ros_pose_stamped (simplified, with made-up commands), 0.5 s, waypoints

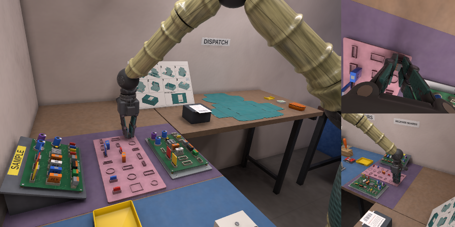R 801 -449 29, 1 0 -100, -91 -41 -1, 14. Base. Camera 650 370 448, -3 -93 -37, -100 1 6
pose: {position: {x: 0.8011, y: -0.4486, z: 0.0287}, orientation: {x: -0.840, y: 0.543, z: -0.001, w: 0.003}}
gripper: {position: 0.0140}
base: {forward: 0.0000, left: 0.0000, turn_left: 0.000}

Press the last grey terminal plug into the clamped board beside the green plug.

pose: {position: {x: 0.8012, y: -0.4478, z: 0.0423}, orientation: {x: -0.840, y: 0.543, z: -0.002, w: 0.003}}
gripper: {position: 0.0000}
base: {forward: -0.0001, left: 0.0000, turn_left: 0.001}
